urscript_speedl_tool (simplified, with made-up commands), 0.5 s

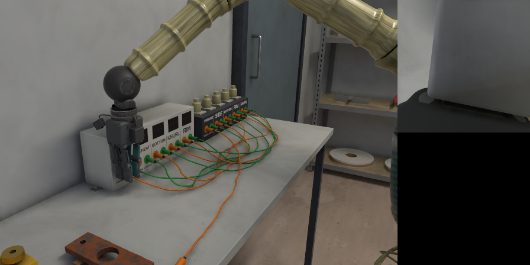R -187 377 806, -2 100 1, 54 0 84, 13. Camera 433, 0 32 95, 100 1 0

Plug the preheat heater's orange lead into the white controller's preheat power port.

speedl(in_tool([-0.017, -0.002, -0.049, 0.00, 0.00, -0.02]), a=5)
rq_move(128)
